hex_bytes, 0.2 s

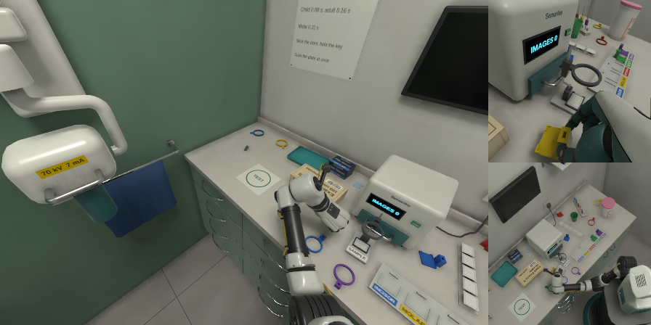R 310 594 401, 20 92 33, 81 4 -59, 10, tips 15 29 124, 16 63 126, 7 45 63, -10 43 56, -22 42 51. Base. Camera 669, 0 64 77, 100 0 0

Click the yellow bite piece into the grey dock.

74979C76F99A69D610FFF800800800800800800800800800800800800800800800800800800
